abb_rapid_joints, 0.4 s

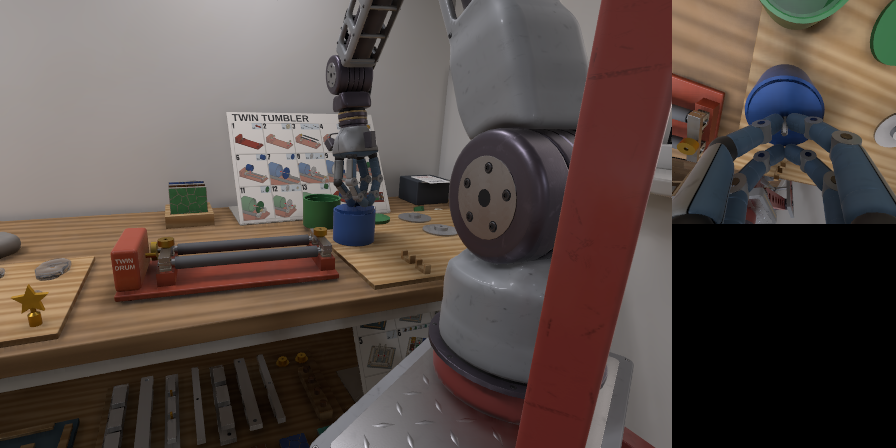R joints 31 24 110 -4 56 71, 678 -250 102, -19 4 -98, -16 -99 -1, 2, tips 18 -7 146, 18 10 146, -18 7 146, -18 -6 146. Torso joints 382. Base. Camera 205 420 290, 60 -75 -28, -78 -63 3
MoveAbsJ [31.1,24.1,110.3,-4.3,56.5,70.8], vmax, fine, tool0;
g_MoveTo 1.5;
Set_thumb [18.3,-7.4,146.5];
Set_index [18.4,10.1,146.2];
Set_middle [-18.4,6.7,146.2];
Set_ring [-18.4,-5.6,146.3];
Set_torso [382.1];
Set_base [0.0,0.0,0.0];

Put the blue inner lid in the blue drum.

MoveAbsJ [31.0,24.7,110.7,-4.3,55.5,70.9], vmax, fine, tool0;
g_MoveTo 0.0;
Set_thumb [18.2,-2.7,144.4];
Set_index [18.4,4.6,144.0];
Set_middle [-18.4,2.0,143.7];
Set_ring [-18.4,-0.3,143.9];
